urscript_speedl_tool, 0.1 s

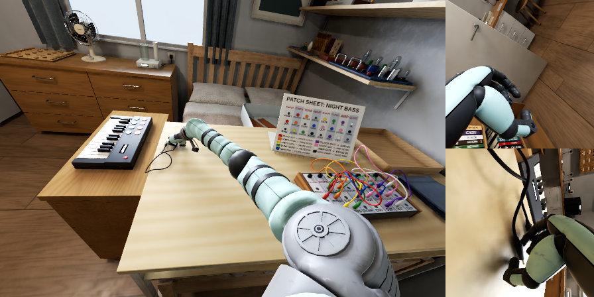R -159 531 650, -3 87 49, -100 0 -5, 12, tips 14 22 90, 14 57 91, 5 36 62. L -635 323 -205, 0 98 -17, 100 0 -1, 12, tips 14 -22 91, 14 -57 91, 5 -37 62. Base. Head -45 32. Camera 1331, 8 62 78, 99 -13 0

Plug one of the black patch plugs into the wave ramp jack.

speedl(in_tool([-0.003, 0.010, -0.001, 0.00, 0.00, 0.00]), a=5) # right
rq_move(238) # right
set_thumb([0.005, 0.026, 0.000]) # right
set_index([0.009, -0.024, -0.001]) # right
set_middle([0.000, 0.000, 0.000]) # right
speedl(in_tool([0.000, 0.000, 0.000, 0.00, 0.00, 0.00]), a=5) # left
rq_move(216) # left
set_thumb([0.000, 0.000, 0.000]) # left
set_index([0.000, 0.000, 0.000]) # left
set_middle([0.000, 0.000, 0.000]) # left
set_base([0.000, 0.000, 0.00])
set_head([0.00, 0.00])
